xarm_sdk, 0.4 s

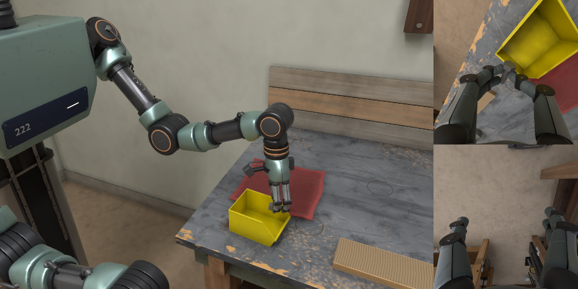R 544 -238 828, 0 0 -100, 0 100 0, 126, tips 0 -75 146, 12 74 147, -12 74 147. L 611 213 902, 8 -3 -100, -56 83 -7, 8, tips 0 13 145, 12 -10 147, -12 -16 146. Camera 800 -453 1478, -41 76 -50, 89 45 -4
right.set_servo_cartesian([544.1, -237.8, 828.1, -180.0, -0.1, 180.0])
right.set_gripper_position(850)
right.move_thumb(0.0, -74.9, 145.6)
right.move_index(11.5, 73.6, 146.7)
right.move_middle(-11.5, 73.6, 146.7)
left.set_servo_cartesian([611.3, 212.8, 901.6, -176.0, 2.8, -145.8])
left.set_gripper_position(54)
left.move_thumb(0.0, 12.5, 144.9)
left.move_index(11.5, -9.5, 146.9)
left.move_middle(-11.5, -15.5, 146.3)

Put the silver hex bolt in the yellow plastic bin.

right.set_servo_cartesian([544.3, -238.0, 828.1, -179.9, -0.1, 180.0])
left.set_servo_cartesian([581.0, 230.8, 895.2, -171.0, 6.7, -127.7])
left.set_gripper_position(0)
left.move_thumb(0.0, 9.2, 143.6)
left.move_index(11.5, -4.5, 144.9)
left.move_middle(-11.5, -12.6, 145.1)
